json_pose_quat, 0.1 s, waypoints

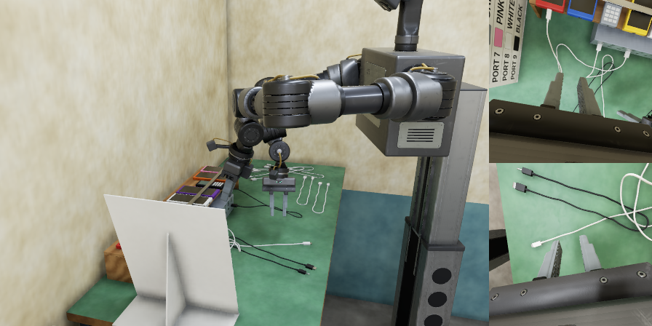R 406 -14 120, 1 31 -95, 100 -4 0, 30. L 567 159 261, 31 -8 -95, -25 -97 0, 24. Base. Camera 485 1240 732, 3 -94 -33, -100 -3 0
{"right": {"position": [0.406, -0.014, 0.120], "rotation": [0.107, -0.711, -0.686, -0.112], "gripper": 0.030}, "left": {"position": [0.567, 0.159, 0.261], "rotation": [0.021, 0.979, -0.126, 0.160], "gripper": 0.024}, "base": [0.000, 0.000, 0.000]}

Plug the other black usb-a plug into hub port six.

{"right": {"position": [0.377, 0.043, 0.104], "rotation": [0.128, -0.571, -0.806, -0.089]}, "left": {"position": [0.568, 0.159, 0.263], "rotation": [0.022, 0.979, -0.131, 0.153]}}
